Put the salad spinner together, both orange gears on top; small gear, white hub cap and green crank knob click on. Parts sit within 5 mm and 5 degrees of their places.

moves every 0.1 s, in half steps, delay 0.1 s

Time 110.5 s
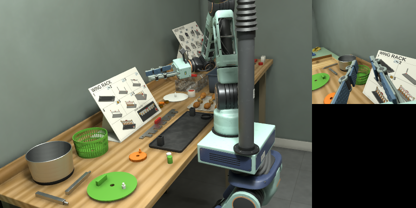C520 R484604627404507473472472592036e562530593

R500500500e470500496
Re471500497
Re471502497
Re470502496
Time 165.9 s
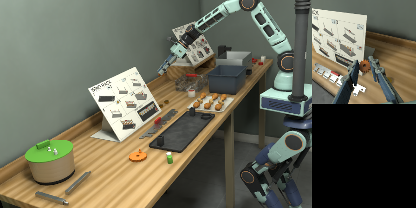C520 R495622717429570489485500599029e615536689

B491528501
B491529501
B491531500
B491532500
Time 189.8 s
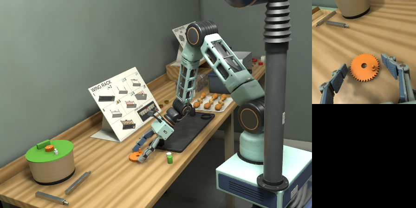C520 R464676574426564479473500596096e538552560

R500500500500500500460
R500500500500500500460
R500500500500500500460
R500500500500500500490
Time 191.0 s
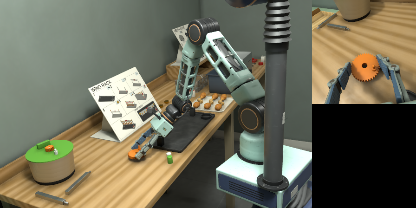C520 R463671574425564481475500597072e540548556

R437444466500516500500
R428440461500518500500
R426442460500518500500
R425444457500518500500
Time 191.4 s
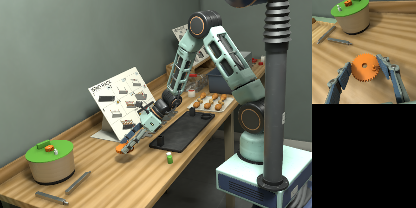C520 R450660567424564489486500599072e540541545

R424446456502518501500
R425448454502518501500
R421450452500518500500
R420456451500516500500
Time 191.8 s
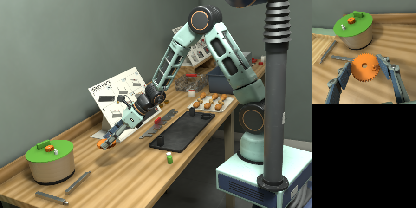C520 R434648557423564500499500600072e539536533

R420460451502514501500
R420468451502514501500
R421478450501514503500
R430490457501512503500
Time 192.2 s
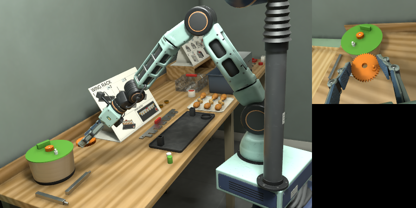C520 R416639545424564509511500599072e533536523

R450496471502508501500
R474498485
hold
hold
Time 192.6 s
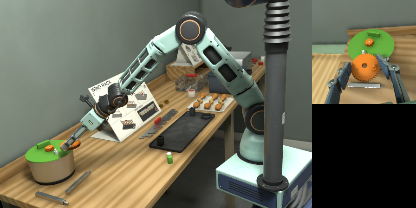C520 R405638538424564514517500598072e525539513

hold
R484504504
R463506509501500503500
R445510512502500504500
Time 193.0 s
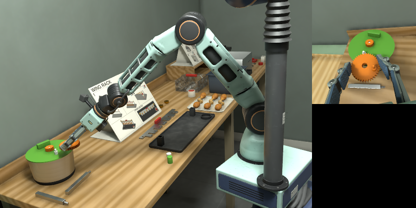C520 R404638538424564513517500599072e524540514

R438510511504500505500
R447506511504500505500
R463508509504500505500
R485518503506500506500e472522452
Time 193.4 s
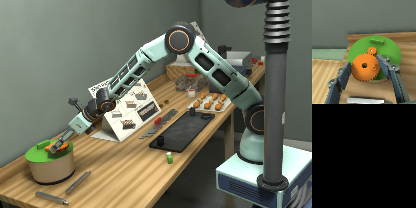C520 R391640541422561515517498598072e516547515

R497516498510500510500e474522416
R501510494510500510500e481518420
R502506497506500506500e487514446
R502508501e490512469
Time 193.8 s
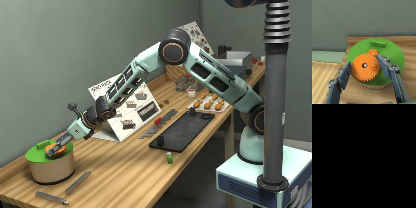C520 R389643540419556518517494598072e511551502

R502510501502502501500e495508485
R499506502e496506495
R498504503e496504502
R497506505498500496500e498500515
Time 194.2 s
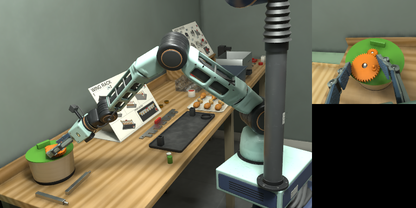C520 R389644541418554519518493598072e509553498

R497506505496500495500
R497510505492500491500
R497514505488500489500
R499506502487498490500
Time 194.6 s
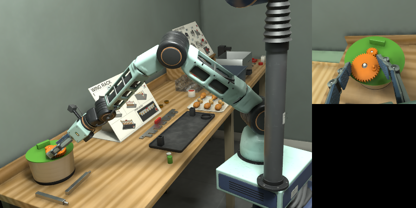C520 R389646541420558517518495598072e509552504

R501504498491498492500
R500502500496500495500
R500500500498500499500
R500500500
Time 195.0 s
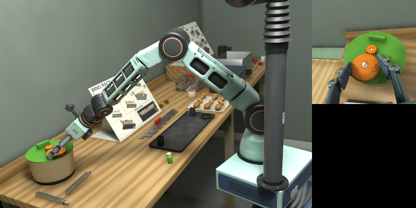C520 R389647542424564513517500598072e511551518

hold
R501500498500500500515
hold
R500500500
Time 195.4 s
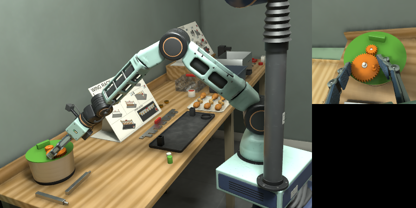C520 R389647542424564513517501599075e511551518

hold
R500496500
R498474499
R498452499
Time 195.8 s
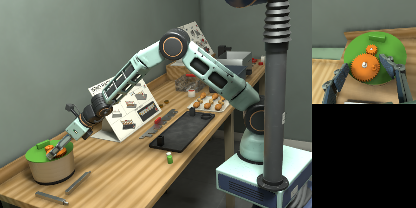C520 R389647542424564513517500599087e512551518

R502450504
R507462504
R522474506
R542486511500496500460
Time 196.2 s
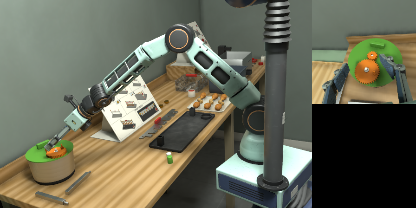C520 R389637542424564513517500598087e517547524

R570492519500494500460
R591500527498494499460
R601504526498492499469
R600510523500490500500
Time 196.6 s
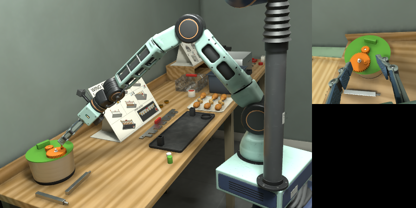C520 R403635546424564511514500599062e527540526

R598516522500490500500
R601520521499490497500e556478519
R603522522499490497500e554482519
R601526521498490499500
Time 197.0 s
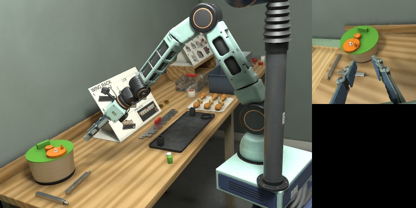C520 R425637552423563505507500600044e540533528

R599528520498490499500
R597528519499490497500
R599530520499490497500
R599532520498490499500
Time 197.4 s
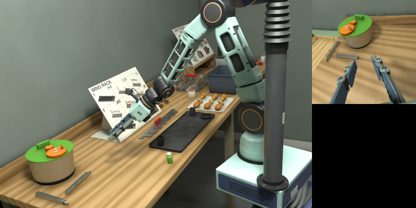C520 R447643557423564500500500600044e549530530

R598534522500490500500
R595534523500488500500
R595536523499490497500
R594536524499490497500
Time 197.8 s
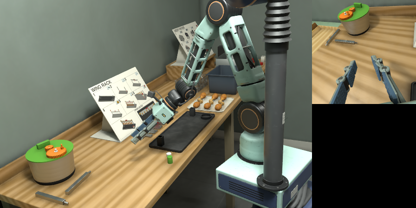C520 R469650561423564494492500600044e555530534

R594536524500490500500
R593536526500492500500
R593536531498494499500
R589532533499494497500
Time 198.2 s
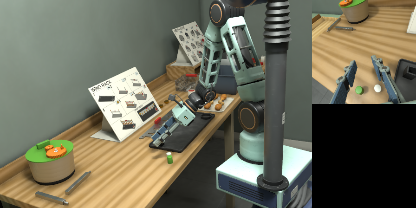C520 R490657567424564489485500599044e558533543

R571526529
R553518521
R527510513
R509504505500500500500
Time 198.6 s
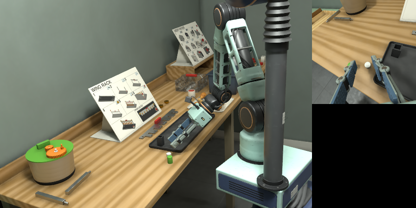C520 R506663573425564487483500598044e562536551

hold
hold
R482516499
R469532498
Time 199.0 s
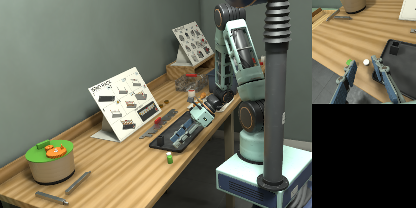C520 R507664574425564487483500598044e562537552

R466538499
R473536498
R483532497
R489526498502500501500
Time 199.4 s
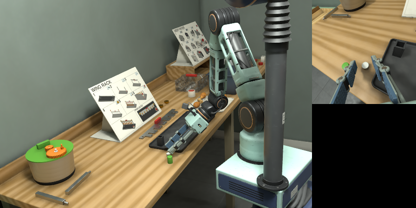C520 R500671573425564486483501598044e558542558

R496514500
hold
R500500500
hold
R500500500500500500460
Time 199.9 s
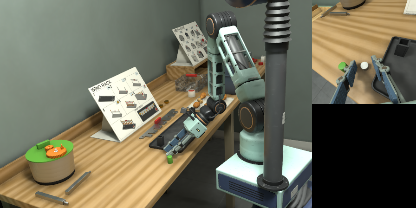C520 R499675573424564487482500598044e556545561

R500500500500500500460
R500500500500500500460
R500500500500500500468
hold
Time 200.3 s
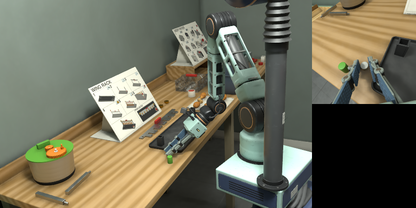C520 R499675573424564487483500598021e556545561

hold
R500496500
R494474499
R483450497500498500500
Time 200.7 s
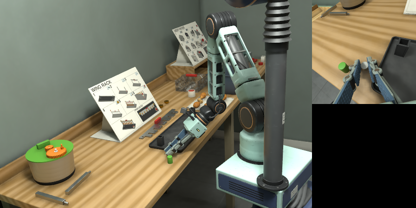C520 R499674573424564487483500598020e556543559

R457440491501494498500
R432440486500492500500
R417444484500492500500
R411450483500492500500
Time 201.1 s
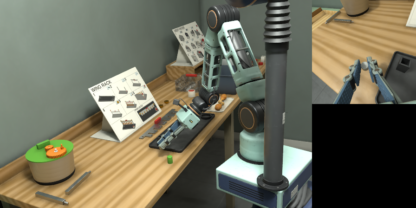C520 R488661571425565484478500598020e555536547

R407456481500492500500
R405460480499492502500
R406462478499492502500
R406464478500492500500
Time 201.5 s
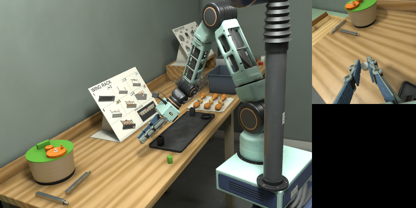C520 R469652567427565479473500596020e551535543

R406468478502492501500
R403470476502492501500
R403472476499492502500
R403472476499492502500
